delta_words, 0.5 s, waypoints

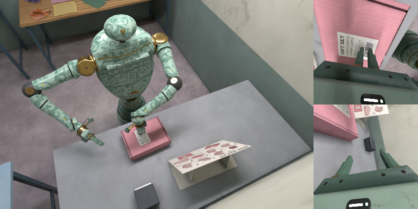R -329 1076 417, 83 30 -46, 15 -93 -34, 80. L -101 1140 527, -1 100 0, -41 0 91, 13. Base. Camera 2039, 1 84 55, 100 -1 0

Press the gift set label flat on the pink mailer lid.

R right 0 tipaway 0 L left 5 down 13 away 11 tipaway 0
